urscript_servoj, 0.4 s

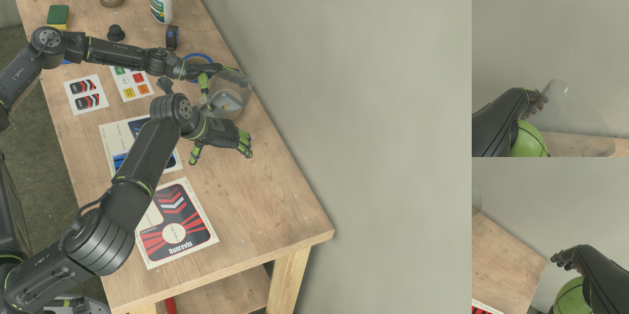R joints 140 18 -120 82 -73 67 -123, 548 -66 339, 0 0 -100, 100 0 0, 96, tips 15 -12 123, 21 106 124, 4 106 125, -13 107 122, -28 104 102. L joints 95 47 -118 65 27 13 129, 710 260 138, 35 -76 -55, -93 -25 -25, 96, tips 15 14 122, 21 -110 121, 4 -108 125, -13 -105 122, -28 -102 103. Torso joints 416. Camera 236 -821 1399, 26 55 -80, 92 -38 4
servoj([2.4503, 0.3128, -2.0958, 1.4318, -1.2664, 1.1693, -2.1439]) # right
rq_move(0) # right
set_thumb([0.015, -0.012, 0.123]) # right
set_index([0.021, 0.106, 0.124]) # right
set_middle([0.004, 0.106, 0.125]) # right
set_ring([-0.013, 0.107, 0.122]) # right
set_little([-0.028, 0.104, 0.102]) # right
servoj([1.6596, 0.8233, -2.0546, 1.1366, 0.4672, 0.2334, 2.2507]) # left
rq_move(0) # left
set_thumb([0.015, 0.014, 0.122]) # left
set_index([0.021, -0.110, 0.121]) # left
set_middle([0.004, -0.108, 0.125]) # left
set_ring([-0.013, -0.105, 0.122]) # left
set_little([-0.028, -0.102, 0.103]) # left
set_torso([0.416])

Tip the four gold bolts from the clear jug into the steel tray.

servoj([2.4509, 0.3143, -2.0959, 1.4334, -1.2665, 1.1691, -2.1436]) # right
servoj([1.7214, 0.7900, -2.1873, 0.9268, 0.3313, 0.3394, 2.1871]) # left
rq_move(8) # left
set_thumb([0.014, -0.009, 0.125]) # left
set_index([0.021, -0.096, 0.126]) # left
set_middle([0.004, -0.095, 0.126]) # left
set_ring([-0.012, -0.099, 0.123]) # left
set_little([-0.028, -0.103, 0.103]) # left
